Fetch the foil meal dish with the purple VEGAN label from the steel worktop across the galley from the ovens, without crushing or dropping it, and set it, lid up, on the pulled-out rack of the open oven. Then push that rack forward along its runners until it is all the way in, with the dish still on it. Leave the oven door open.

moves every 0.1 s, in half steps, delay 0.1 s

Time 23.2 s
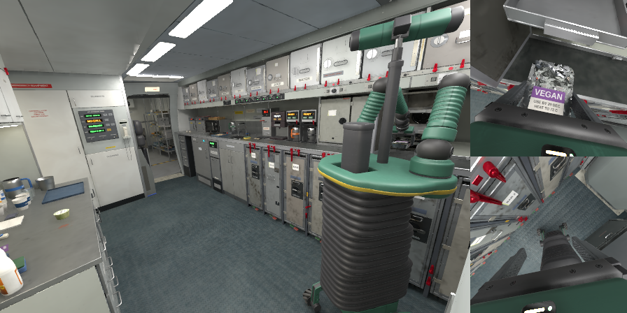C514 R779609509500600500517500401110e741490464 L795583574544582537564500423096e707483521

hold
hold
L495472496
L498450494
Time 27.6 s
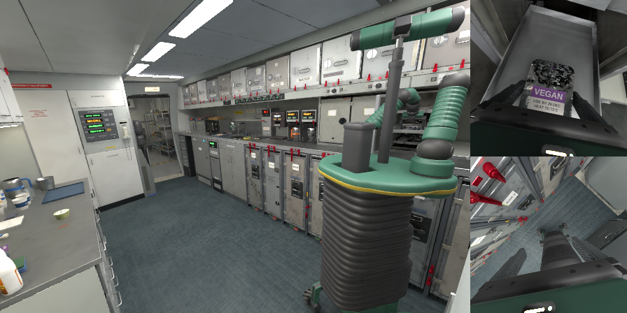C514 R780609509500600500517500401110e741490464 L839563606544582537564500424110e746500535

hold
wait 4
L488476489
L478456481
L467442474
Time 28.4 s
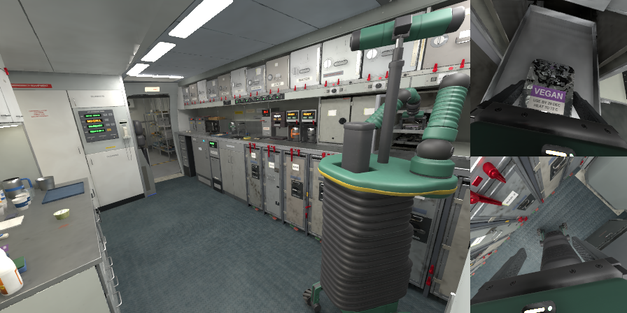C514 R780609509500600500517500401110e741490464 L839561606544582537564500423110e745499535

L460438466e463474476
L445454454502500499500
L432476441503500498460
L423490435503500498460
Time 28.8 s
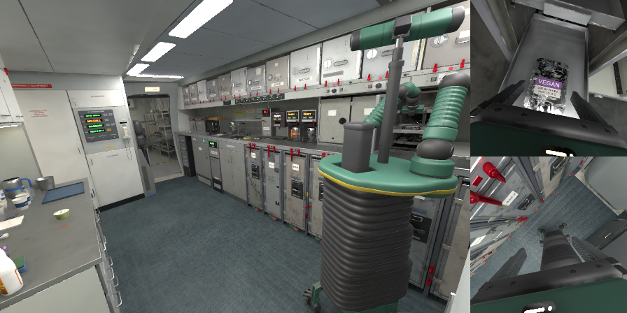C514 R780609509500600500517500401110e741490464 L830550599545581537564499423110e734492529

L422498433503498498460
L428508439503498498460
L435516446502500499460e430486478
L454530460502500499460
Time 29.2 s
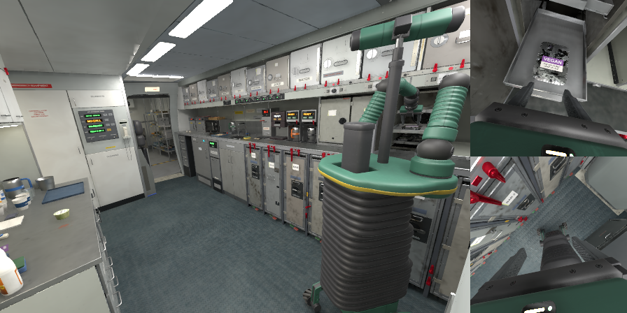C514 R779609509500600500517500401110e741490464 L815550586547579539564500424063e713484525

L473546477503500501460
L489554490501498502466
L500554500
L508538509
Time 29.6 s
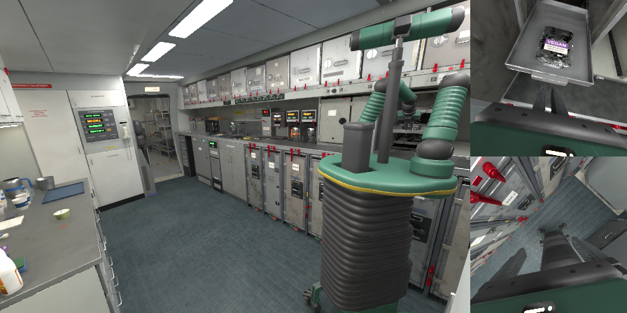C514 R780609509500600500517500401110e741490464 L808560580547579540564500424005e709484520

L515516516
L521502518
L522496519
L527494523501502497500
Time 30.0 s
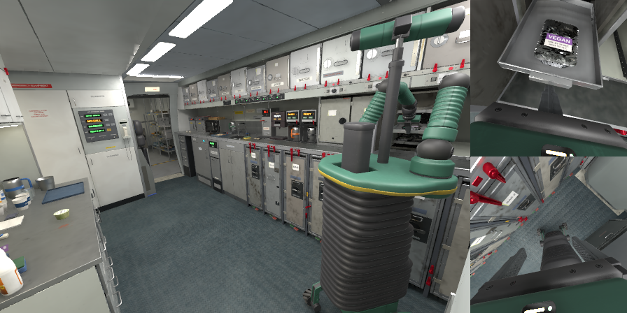C514 R780609509500600500517500401110e741490464 L812565583547579540565500424000e715485521

L538494530504502495500
L550496542507500493500
L560496550508500490500
L564498552508500490500
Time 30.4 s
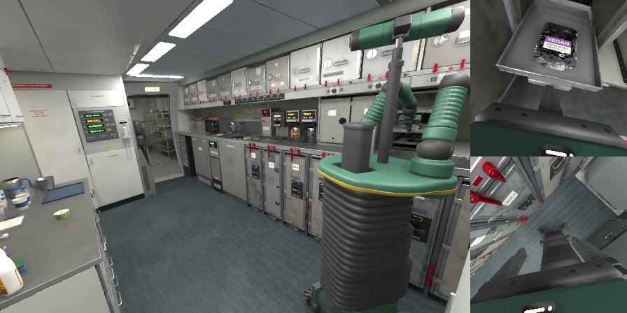C514 R779609509500600500517500401110e741490464 L820565590549577541564500423000e724487524

L565498554508500490500
L563498555508500490500
L563496555508500490500
L563496555508500490500
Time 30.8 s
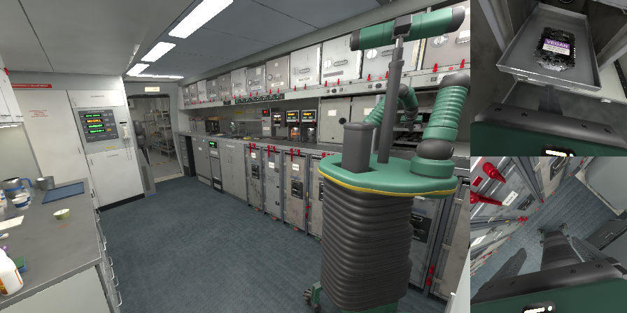C514 R780609509500600500517500401110e741490464 L834566602554571545564500423000e736493529

L562496553508500490500
L559496553507500489500
L557496549508500490500
L546496540507500493500
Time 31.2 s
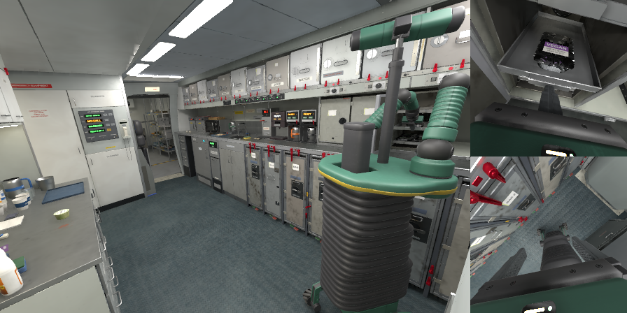C514 R780609509500600500517500401110e741490464 L848566613558565549564500423000e746501536

L533496529504500495500
L524496520
L521496518
L516496514
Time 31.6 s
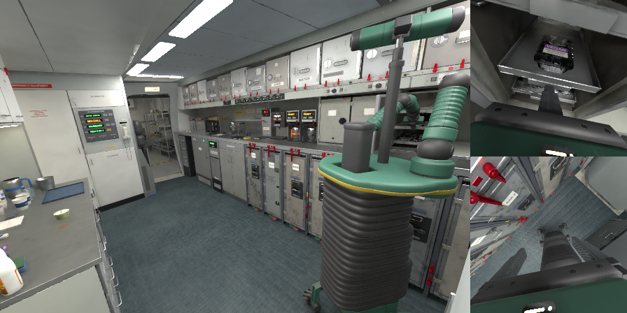C514 R780609509500600500517500401110e741490464 L856566621560562551564500423000e753507542

L511496510
L505498504
hold
L503496501
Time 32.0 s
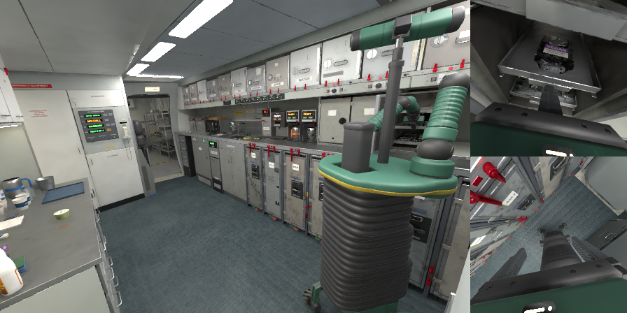C514 R779609509500600500517500401110e741490464 L859566623560562551564500424000e755510544

hold
L503496501502500499540
L489496490502500499540
L473496472499500498540
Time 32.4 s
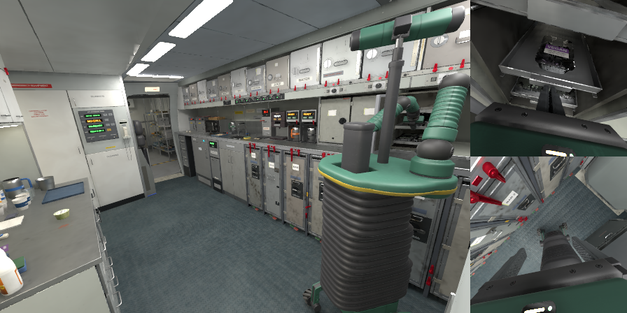C514 R779609509500600500517500401110e741490464 L858565623560561551565500424012e755510544

L448494455497500502540
L428484439496500505540
L416478430495500508540
L413478425494500509540
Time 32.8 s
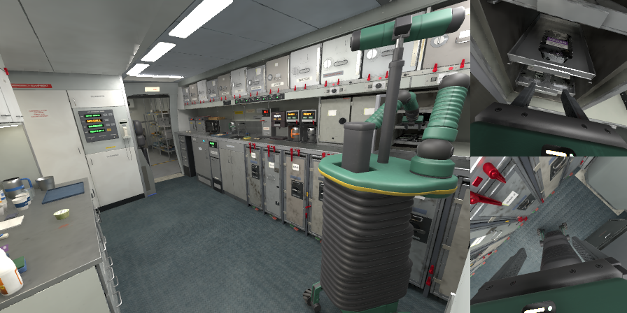C514 R780609509500600500517500401110e741490464 L847564613559564550564500423069e747501537

L415482428494500509533
L422486436494500509500
L439488448494498509500
L456490464
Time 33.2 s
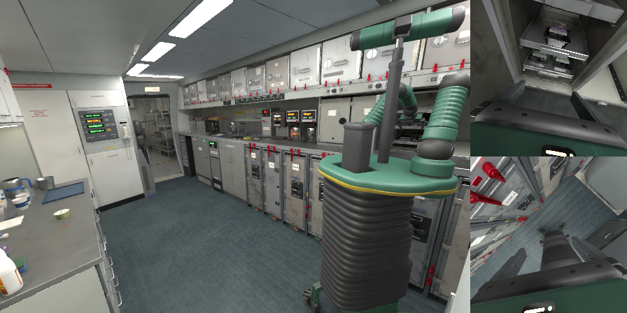C514 R780609509500600500517500401110e741490464 L831561599556568546564499423109e731490528

L476494480
L490496492499500503500
L496498498
hold
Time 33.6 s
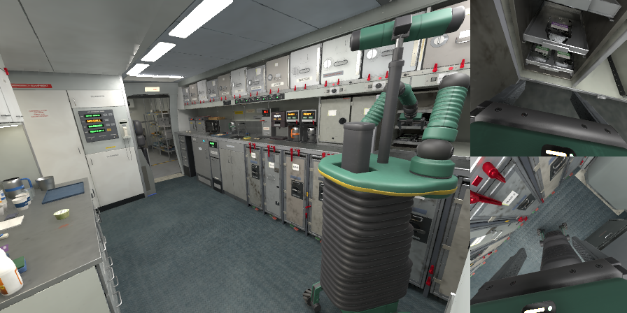C514 R780609509500600500517500401110e741490464 L826560596555570546564500423109e726488525

hold
hold
hold
hold
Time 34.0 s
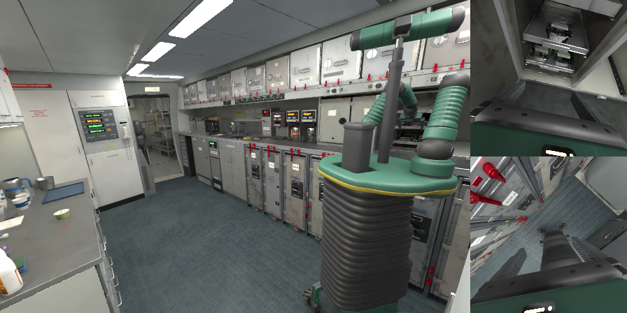C514 R780609509500600500517500401110e741490464 L826560596554570546564500423109e726488525

hold
hold
hold
hold
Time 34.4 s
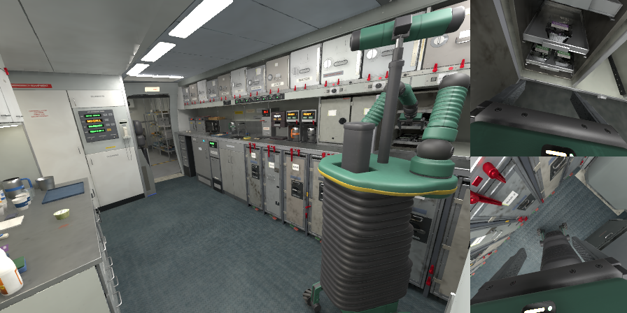C514 R780609509500600500517500401110e741490464 L827560596554570546564500423109e726488525

done
